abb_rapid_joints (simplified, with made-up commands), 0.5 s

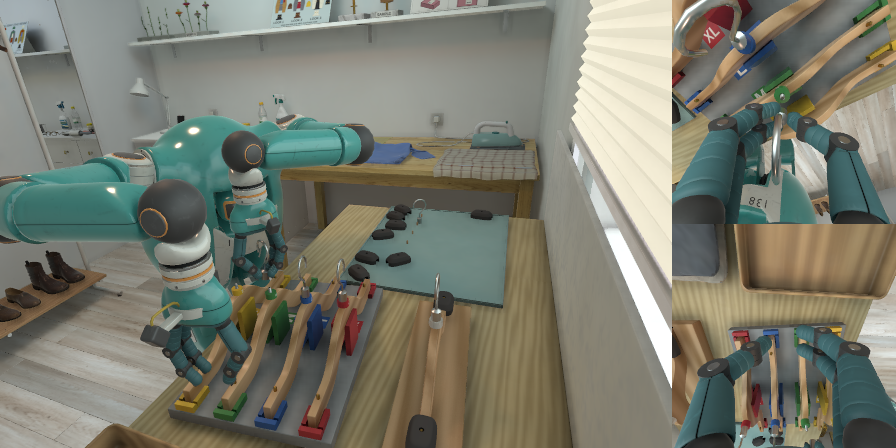R joints 105 74 -74 79 -80 93 0, 570 -345 174, 0 1 -100, -88 -47 0, 27, tips 0 -22 146, 12 21 147, -12 22 147. L joints 116 16 -65 84 -88 99 -7, 398 -139 175, 0 0 -100, -17 -99 0, 4, tips 0 11 145, 12 -12 146, -12 -8 146. Torso joints 424. Base. Camera 1004 -512 563, -66 63 -40, 71 70 -7
T_ROB_R: MoveAbsJ [105.0,74.5,-74.1,78.8,-80.2,93.3,0.3], v10, fine, tool0;
T_ROB_R: g_MoveTo 26.7;
T_ROB_R: Set_thumb [0.0,-22.3,145.8];
T_ROB_R: Set_index [11.5,21.3,147.0];
T_ROB_R: Set_middle [-11.5,21.7,147.0];
T_ROB_L: MoveAbsJ [116.0,15.7,-64.7,83.7,-87.5,99.4,-6.6], v10, fine, tool0;
T_ROB_L: g_MoveTo 3.9;
T_ROB_L: Set_thumb [0.0,10.9,144.7];
T_ROB_L: Set_index [11.5,-12.1,146.3];
T_ROB_L: Set_middle [-11.5,-8.1,146.1];
Set_torso [424.2];
Set_base [0.0,0.0,0.0];

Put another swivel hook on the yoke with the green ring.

T_ROB_R: g_MoveTo 26.8;
T_ROB_R: Set_thumb [0.0,-22.3,145.9];
T_ROB_R: Set_index [11.5,21.5,147.0];
T_ROB_R: Set_middle [-11.5,21.8,146.9];
T_ROB_L: MoveAbsJ [115.9,16.0,-65.8,85.0,-90.1,98.1,-7.1], v20, fine, tool0;
T_ROB_L: g_MoveTo 0.0;
T_ROB_L: Set_thumb [0.0,-0.2,139.9];
T_ROB_L: Set_index [11.5,-2.0,142.2];
T_ROB_L: Set_middle [-11.5,-0.5,143.1];
Set_base [-0.1,0.1,0.0];
